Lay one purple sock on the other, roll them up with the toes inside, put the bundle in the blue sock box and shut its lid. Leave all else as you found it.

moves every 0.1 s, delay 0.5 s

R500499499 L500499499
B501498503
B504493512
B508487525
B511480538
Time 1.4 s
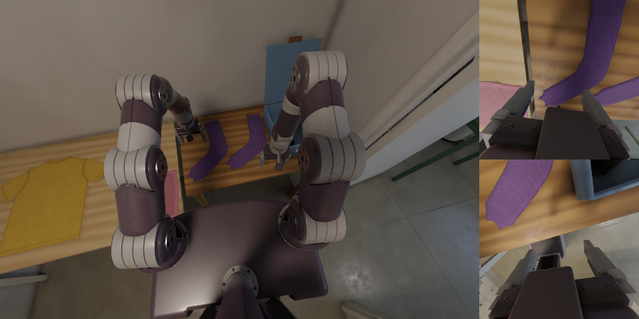C562 R540688345500600501599500512094e541563329 L448686374500600501599500511094e449575330 E493562

B515474548
B519468558
B522464566
B524461574
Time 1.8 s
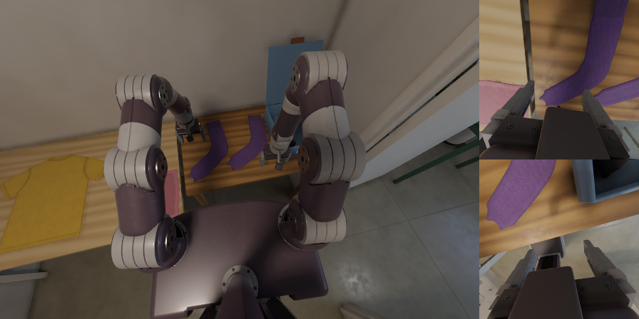C562 R540687346500600501599500512094e542563330 L448686375500600501599500511094e450575331 E493562

B525460577
B526459579
B526459578
B526459577
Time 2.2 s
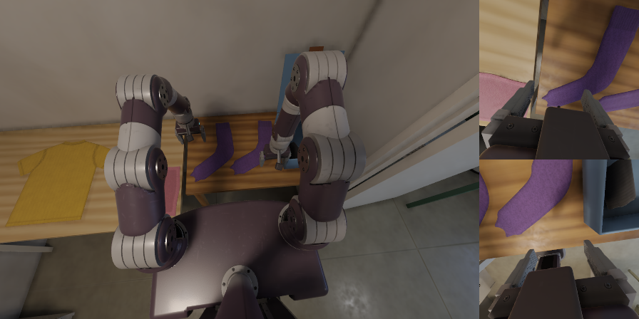C562 R540688346500600501599500512094e541563330 L448686375500600501599500511094e449575330 E493562

B524461573
B521465566
B518470558
B515475547
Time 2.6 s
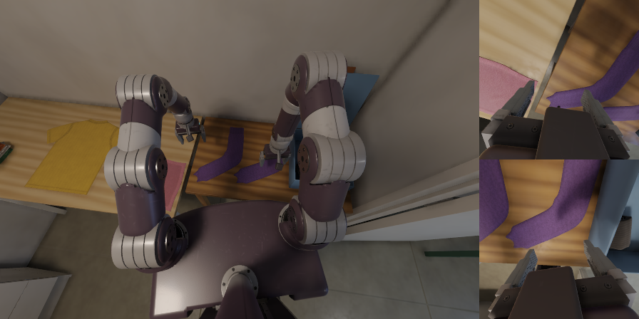C562 R540688345500600500599500512094e541563329 L448686375500600501599500511094e449575330 E493562

B512480537
B507487524
B503494511
hold
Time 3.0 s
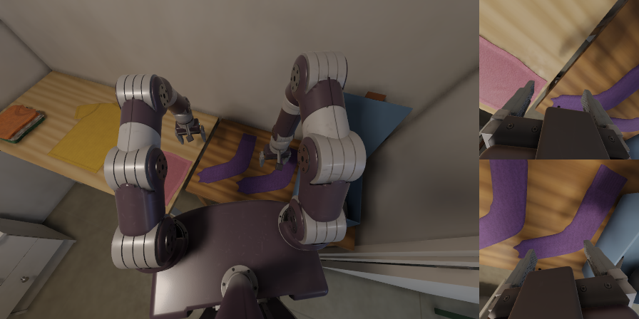C562 R539688345500600500599500512094e540563328 L448686374500600500599500511094e448575329 E493562

hold
hold
hold
hold
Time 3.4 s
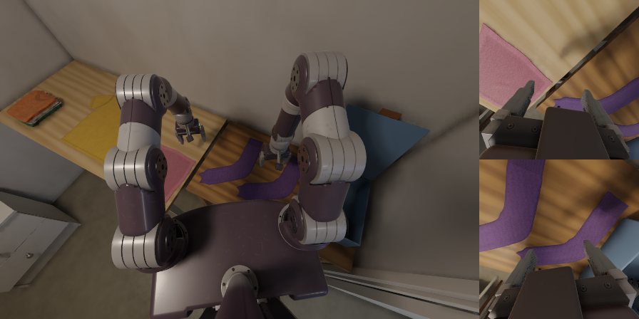C562 R540688345500600500599500512094e540563328 L448686374500600500599500511094e448575329 E493562

hold
hold
E499500
E486498
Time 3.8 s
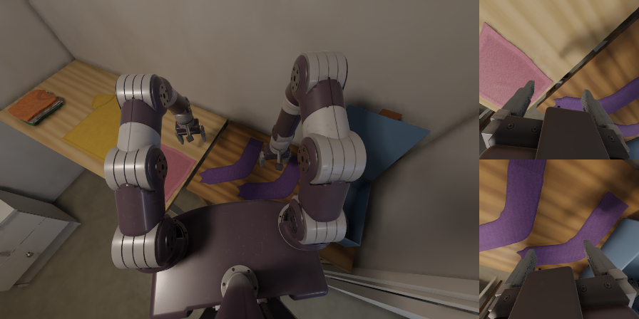C562 R540688345500600500599500512094e541563329 L448686374500600500599500511094e449575330 E493562

E459493
E428488
E410485
E413486
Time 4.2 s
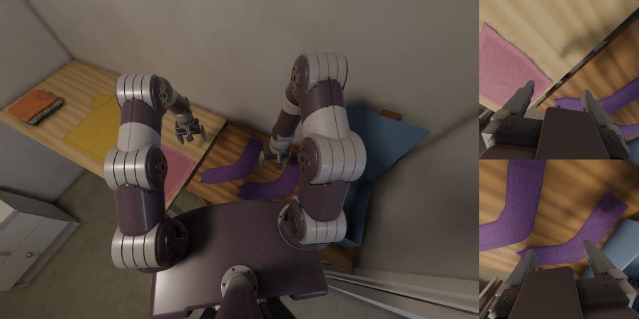C562 R540688345500600500599500512094e541563329 L448686374500600501599500511094e449575330 E493562

E438490
hold
hold
hold
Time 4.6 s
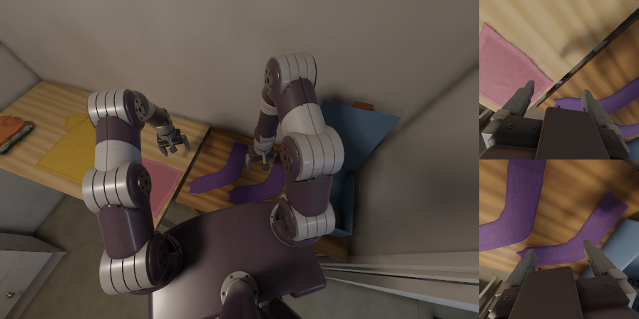C560 R513688350500600500594500535094e518563335 L417687357500600500594500534094e428576314 E479560

hold
hold
hold
R502500502500507500460 L508500497500500500460
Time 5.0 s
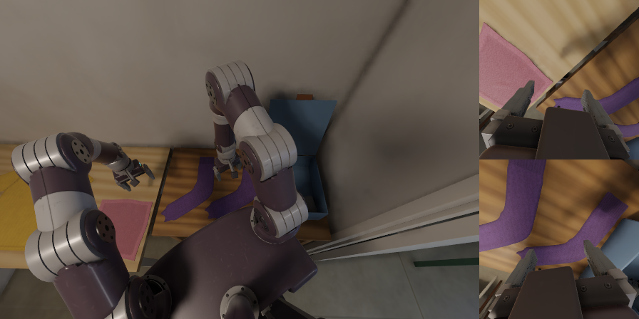C558 R489689350500600500584500554094e496564336 L393687336500600500585500553094e413576296 E467558

R504500504500515500460 L517500495500500500460
R507500507500523500460 L527501493500501500460
R508501509500529500471 L534501491500501500468
R508501510500532500500 L538501490
R508501511500533500500 L538501490
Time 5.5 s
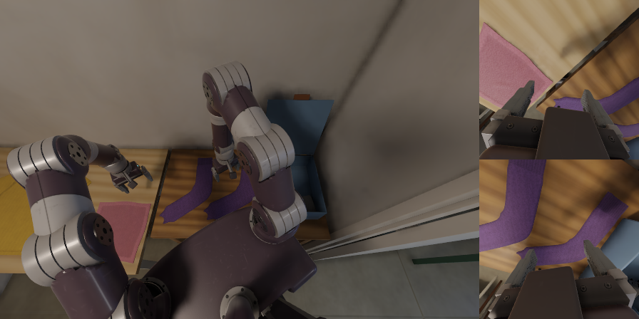C558 R488689350500600500586500551093e496564336 L394687335500600500584500553094e414576296 E467558

R509501510501533500500 L537502490
R508501510501533499500 L537502489500501499500
R508501510500533499500 L538502489
R508501510500533500500 L538502489500501500500
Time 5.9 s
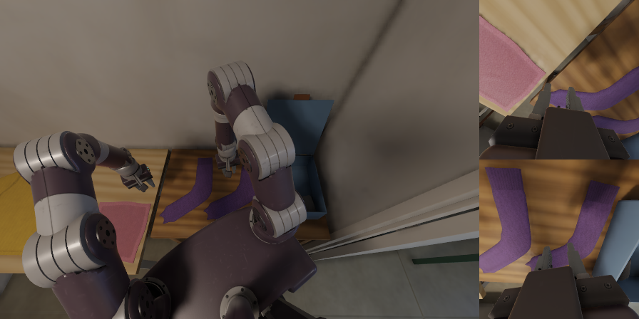C558 R491690354500600500599500514032e499565338 L407688332499600500585500553032e421572296 E467558

R509500510500532500500 L537502490
R509500510500533500500 L537502490
R508501511501533500500 L537502490
R507501510501533500500 L537502490500501499500
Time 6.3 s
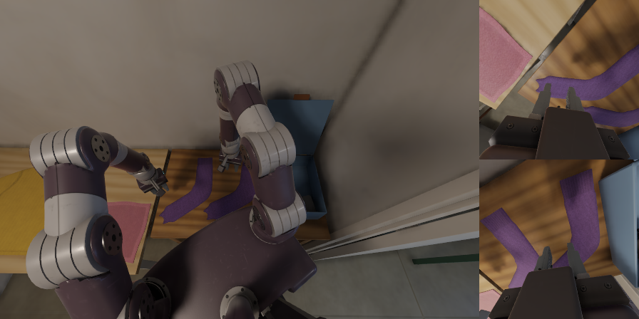C558 R495690359500600500594500465032e502566341 L423689328500600501585500552032e430570297 E467558

R508501509500532499500 L537502489
R508501510500533499500 L537502490
R508502510501533500500 L537504490
R508504509501532500500 L536506490500501499500
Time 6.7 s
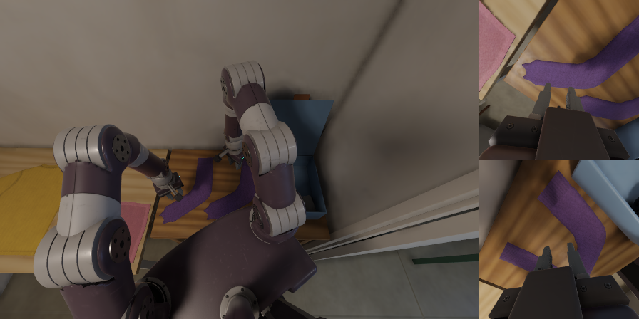C558 R498691363500600500567500426032e505567343 L438691324499600501586500552032e441569298 E467558

R509506511500528500500 L532511491
R512509514500523500500 L527516492
R516518519500513500500 L523520494
R519524521 L520522494
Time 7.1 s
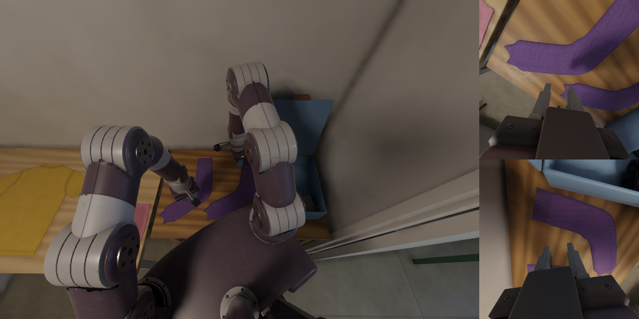C558 R502692368500600500524500403032e508569345 L454692320499600500586500551032e452569297 E467558

R516522518 L515518496500500500500
R511516513 L510513496
R506508506 L505506497
R502501501501500499500
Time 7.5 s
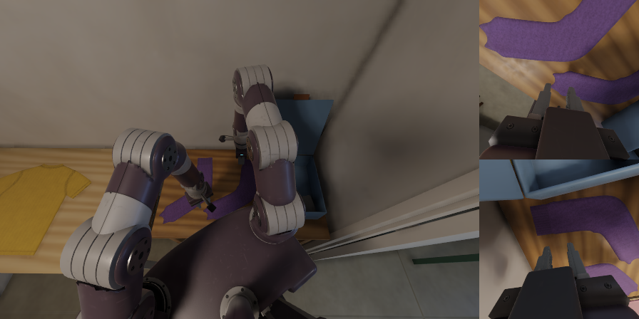C558 R507697375500600499492499400032e512575350 L466698317500600500587500550032e461574299 E467558

L500499499
hold
hold
hold
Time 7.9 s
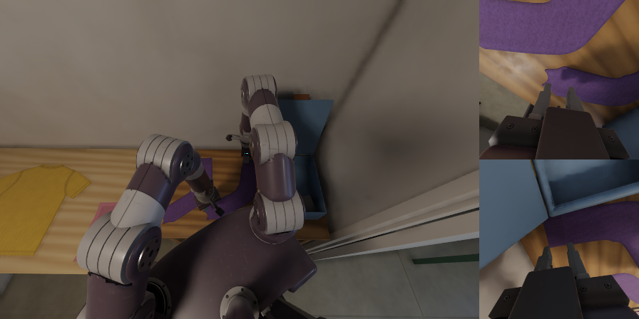C558 R512705380500600499492499400032e515583354 L471705315500600500586500550032e466580299 E467558

R500499498
R500498497 L499498498
hold
hold
hold
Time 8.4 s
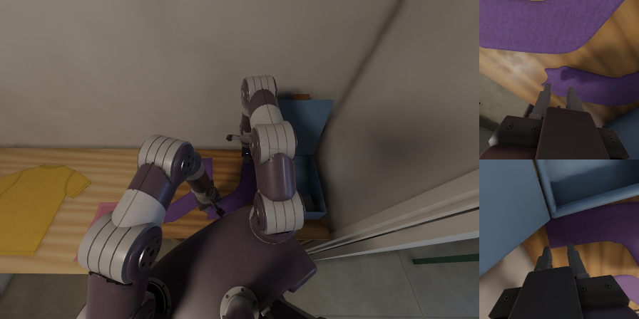C558 R512705381500600500492500400032e515583354 L471705315500600500586500550032e466580300 E467558

R500511497500503500500 L501510497500502500500
R501521495501505500500 L501520495500503500500
R502524495501505501500 L501522495500503500500
R501519497501503501500 L501519496
R500516497 L501516497500501500500
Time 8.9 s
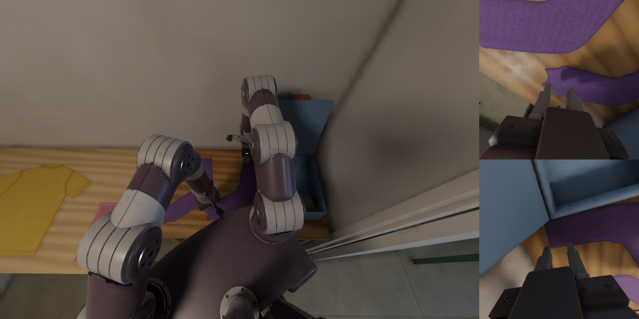C558 R512704380500600500492500400032e515583354 L471704315500600500586500550032e466579300 E467558

R500513498 L500512498
R500510498 L500509499
R500506499 L499506499
hold
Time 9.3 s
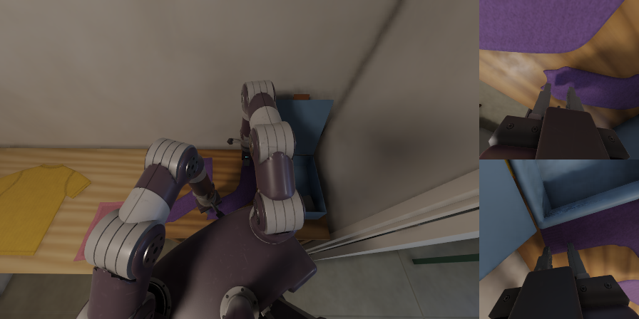C558 R513713379499600500486500401032e516590357 L471712314500600500588500547032e467587302 E467558

hold
hold
L500500499
L500501499
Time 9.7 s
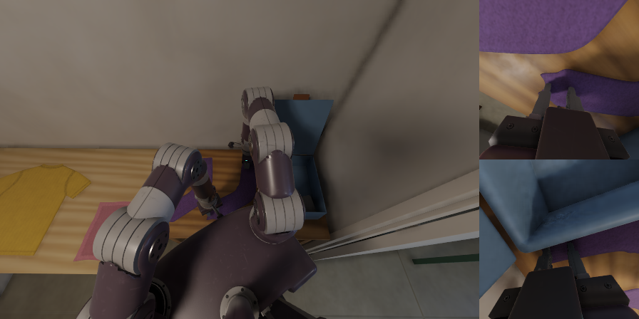C558 R513717379499600501485501401032e516594358 L471717314500600500588500547032e468592303 E467558

R500502499 L500502499
L500502499
L500502499
hold
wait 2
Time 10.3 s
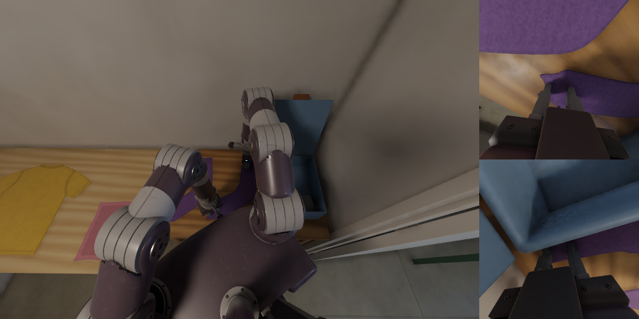C558 R513717380499600501485501401032e516594358 L471718314500600500588500547032e468592304 E467558

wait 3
R500502499499501499500
R500502498 L501503500
R499502493 L505503502
R499502488499500500490 L509503504500500500490
R499502489499500500490 L507503503500500500490
R499502493499500500490 L503503500500500500490
R500502496499500500490 L500503499500500500490
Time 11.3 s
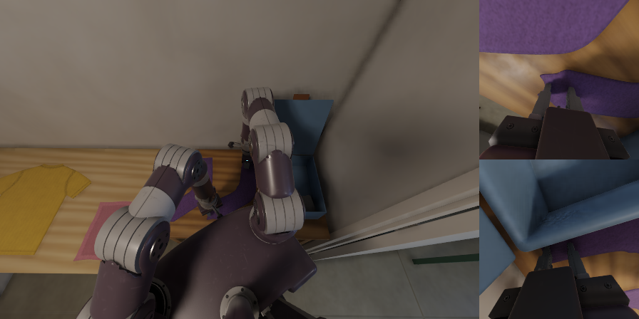C558 R513717380500600500484500401032e516594358 L472718314500600500588500547032e468592304 E467558

R500502497499500500490 L499503498499500500491
R500502497499500500494 L499502498499500500494
R500502497499500500494
L499503497500500500495
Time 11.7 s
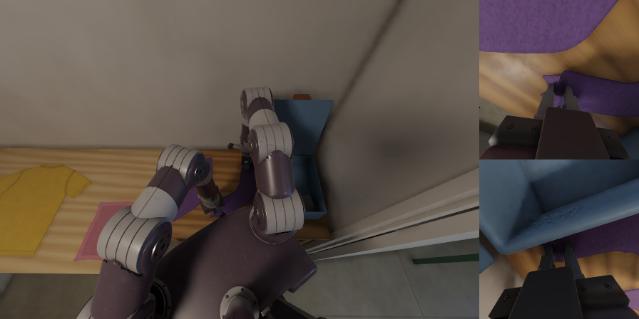C558 R512717377500600500484500401022e515593358 L474718316500600500588500547018e469592303 E467558

hold
hold
hold
hold
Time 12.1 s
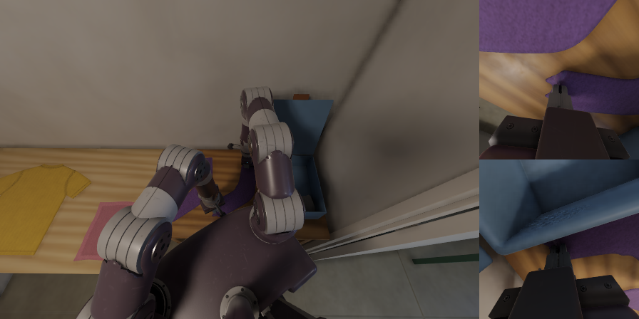C558 R512717377500600500484500401005e515593357 L474718316500600500588500547003e469592303 E467558

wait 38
R500501497 L498501497
R498494497 L497495497
R495485497500499500500 L496486498
R492473497 L494474498
R490465497500499499500 L493466497
R488461497500498499500 L491463497
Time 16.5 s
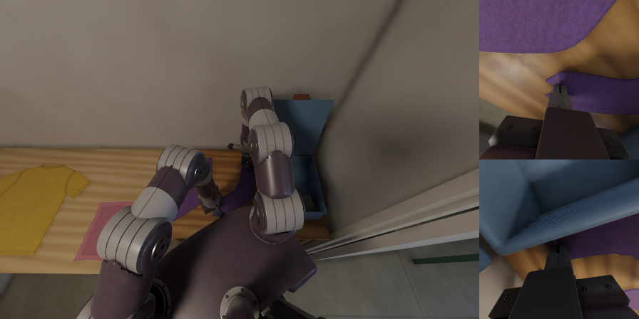C558 R512717377500600500484500401005e515593357 L474718316500600501588499547002e469592303 E467558

R486463497500498500500 L489464497
R480467498499497500500 L485466496499498501500
R476471498499496500500 L481469495500496501500
R477477497 L481476495500496500500
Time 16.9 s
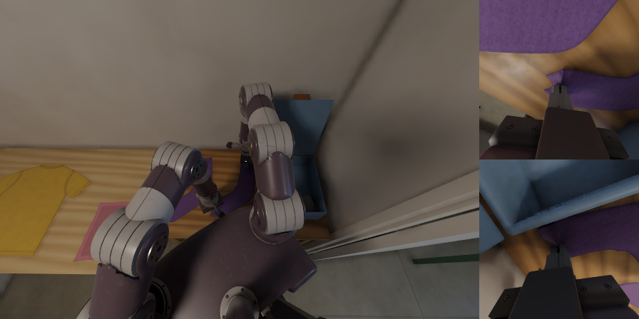C558 R510710375500600500485500401005e513584354 L472710315500600500588500547002e467583300 E467558

R482484498500498500500 L485484496
R491492498 L492492497499499500500
R498497499500499501500
hold
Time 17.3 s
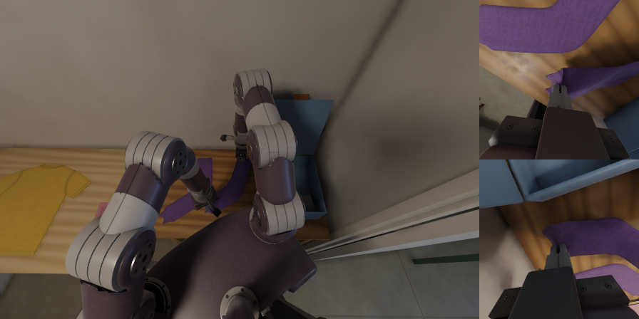C558 R503695375501600500489500401005e508573348 L467695314500600500588500548002e461569295 E467558

hold
hold
hold
hold
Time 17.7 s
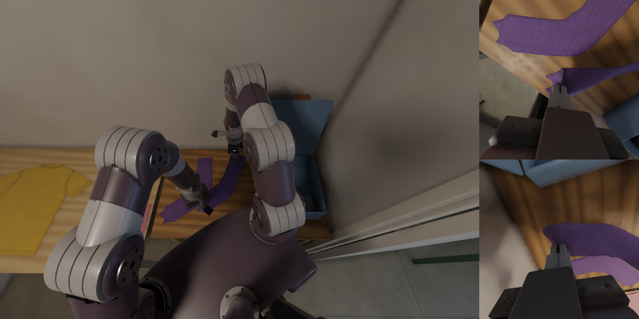C558 R497690374501600500492500400005e506570346 L462690313500600500586500551002e458566294 E467558

hold
R490500498500499500500 L491500497501498500500
R479501498500498500500 L481502495501497500500
R466503498500497500500 L469504493500496500500
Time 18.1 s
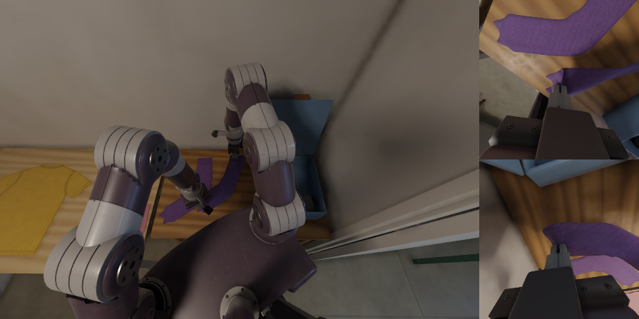C558 R497690374500600500492500400005e506570346 L462690313500600499586500551002e458566294 E467558

R457504497501496500500 L461505492500496501500
R452504497501495500500 L457506491500495501500
R454504497500495500500 L458507491500495501500
R458509498500496501500 L464512494500496500500
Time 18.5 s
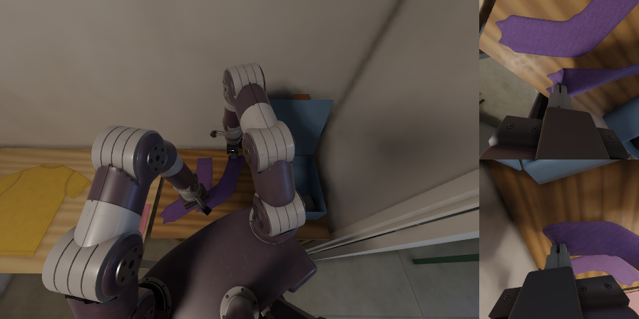C558 R493690374500600499493499400005e503570345 L458690312500600500585500553002e454566294 E467558

R462514499500497501500 L471518498
R470520502 L477522502
R477523504 L481523504
R481524505 L483522504
